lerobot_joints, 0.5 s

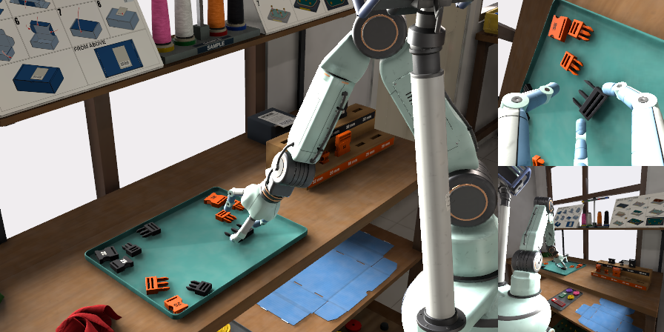R joints -31 16 133 -124 26 -34, 425 184 41, 62 3 -78, -78 -3 -62, 74, tips 0 -45 147, 39 22 147, -39 23 147. Torso joints 162. Base. Camera -492 1137 879, 61 -65 -46, -73 -68 -1
{"j1.pos": -30.6, "j2.pos": 16.3, "j3.pos": 133.5, "j4.pos": -124.3, "j5.pos": 26.2, "j6.pos": -33.6, "grip.pos": 52, "thumb_x.pos": 0.0, "thumb_y.pos": -45.3, "thumb_z.pos": 147.0, "index_x.pos": 39.0, "index_y.pos": 22.5, "index_z.pos": 146.6, "middle_x.pos": -39.3, "middle_y.pos": 22.7, "middle_z.pos": 146.6, "t1.pos": 162.4, "forward.pos": 0.0, "left.pos": 0.0, "turn_left.pos": 0.0}

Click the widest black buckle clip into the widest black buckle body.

{"j1.pos": -30.4, "j2.pos": 18.3, "j3.pos": 133.4, "j4.pos": -127.7, "j5.pos": 27.2, "j6.pos": -30.0, "grip.pos": 43, "thumb_x.pos": 0.0, "thumb_y.pos": -37.0, "thumb_z.pos": 146.5, "index_x.pos": 33.2, "index_y.pos": 19.5, "index_z.pos": 146.5, "middle_x.pos": -32.9, "middle_y.pos": 19.5, "middle_z.pos": 146.6, "t1.pos": 162.4, "forward.pos": -0.1, "left.pos": 0.2, "turn_left.pos": 0.0}
